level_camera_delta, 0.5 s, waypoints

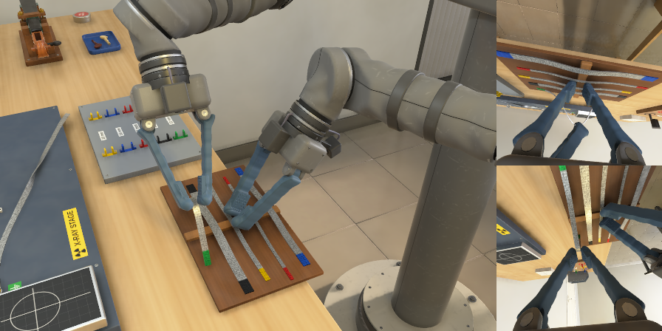R -75 424 498, 22 81 -55, 92 0 38, 9. L -14 496 545, -56 79 -25, 41 0 -91, 15. Camera 520, 0 59 80, 100 0 0

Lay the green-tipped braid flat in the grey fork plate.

R474411562500500500501 L496501498500499500490
